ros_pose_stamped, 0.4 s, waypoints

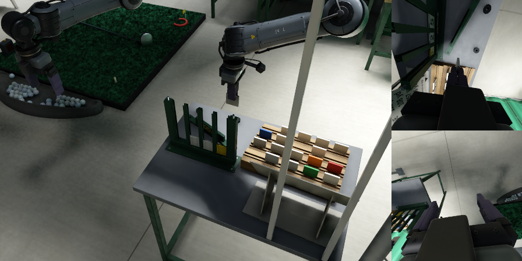R 501 -405 357, 0 0 -100, 0 -100 0, 94. L 181 104 229, 0 -1 -100, -100 3 0, 5. Base. Camera 1054 428 1022, -61 -34 -72, -43 90 -6
right_pose: {position: {x: 0.5012, y: -0.4045, z: 0.3571}, orientation: {x: 1.000, y: 0.000, z: 0.000, w: 0.000}}
right_gripper: {position: 0.0940}
left_pose: {position: {x: 0.1810, y: 0.1044, z: 0.2286}, orientation: {x: 0.698, y: -0.716, z: 0.003, w: 0.000}}
left_gripper: {position: 0.0049}
base: {forward: 0.0000, left: 0.0000, turn_left: 0.000}

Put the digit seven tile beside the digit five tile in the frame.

right_pose: {position: {x: 0.5013, y: -0.4048, z: 0.3572}, orientation: {x: 1.000, y: 0.000, z: 0.000, w: 0.000}}
left_pose: {position: {x: 0.2587, y: -0.0022, z: 0.2922}, orientation: {x: 0.705, y: -0.709, z: 0.002, w: 0.003}}
left_gripper: {position: 0.0000}
base: {forward: -0.0001, left: 0.0000, turn_left: 0.000}
